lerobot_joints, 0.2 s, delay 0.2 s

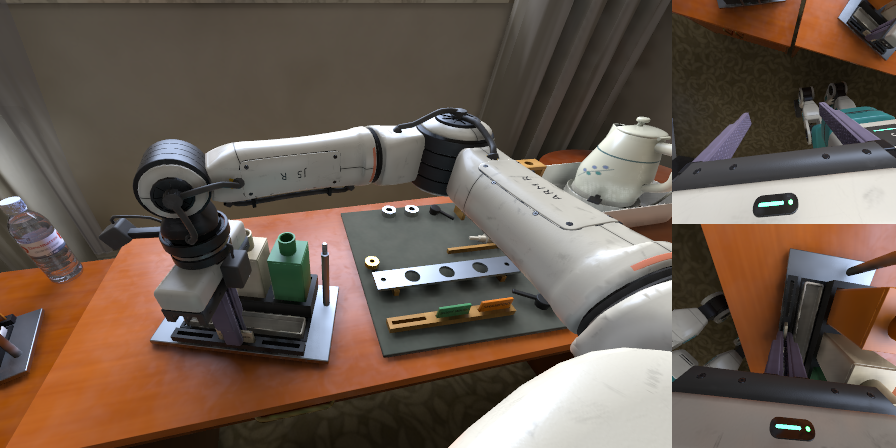R joints 92 23 -88 100 -87 93 27, 430 -61 39, -1 -1 -100, 76 -65 0, 4. L joints 6 137 33 100 -32 109 -147, 280 301 366, 0 0 -100, 0 -100 0, 128. Torso joints 209. Base. Head -34 37. Camera 142 -48 432, 66 -44 -61, -56 -83 0
{"right_j1.pos": 92.2, "right_j2.pos": 23.4, "right_j3.pos": -88.4, "right_j4.pos": 99.5, "right_j5.pos": -87.0, "right_j6.pos": 92.6, "right_j7.pos": 26.9, "right_grip.pos": 3, "left_j1.pos": 6.3, "left_j2.pos": 137.5, "left_j3.pos": 33.1, "left_j4.pos": 99.7, "left_j5.pos": -32.1, "left_j6.pos": 109.1, "left_j7.pos": -147.2, "left_grip.pos": 100, "t1.pos": 209.4, "forward.pos": 0.0, "left.pos": 0.0, "turn_left.pos": 0.0, "pan.pos": -34.0, "tilt.pos": 37.4}

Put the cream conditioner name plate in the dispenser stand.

{"right_j1.pos": 92.2, "right_j2.pos": 23.5, "right_j3.pos": -88.4, "right_j4.pos": 99.8, "right_j5.pos": -87.2, "right_j6.pos": 92.5, "right_j7.pos": 27.0, "right_grip.pos": 11, "left_j1.pos": 6.3, "left_j2.pos": 137.5, "left_j3.pos": 33.1, "left_j4.pos": 99.6, "left_j5.pos": -32.1, "left_j6.pos": 109.1, "left_j7.pos": -147.2, "left_grip.pos": 100, "t1.pos": 209.3, "forward.pos": 0.0, "left.pos": 0.0, "turn_left.pos": 0.0, "pan.pos": -33.9, "tilt.pos": 37.3}
